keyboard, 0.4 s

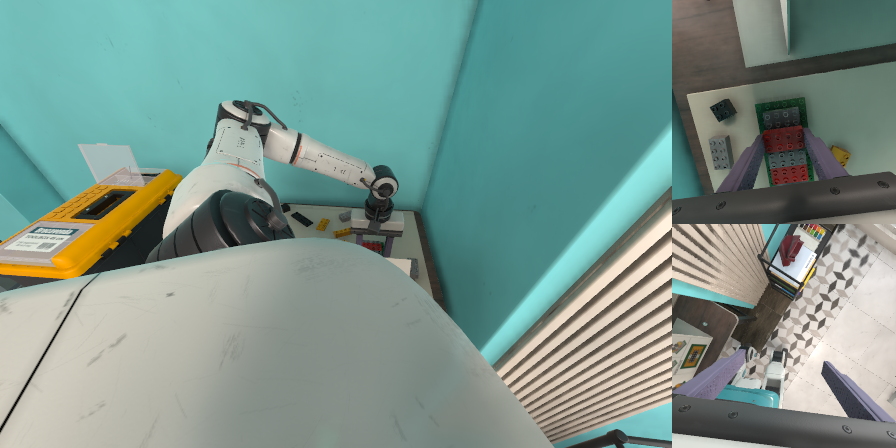R 303 188 -145, 0 100 0, 29 0 -96, 128. L 103 541 485, 0 100 0, -99 0 11, 62. Base. Head 73 40. Camera 607, 0 64 77, 100 0 0

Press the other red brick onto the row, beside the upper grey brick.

L> f9 w3 x10
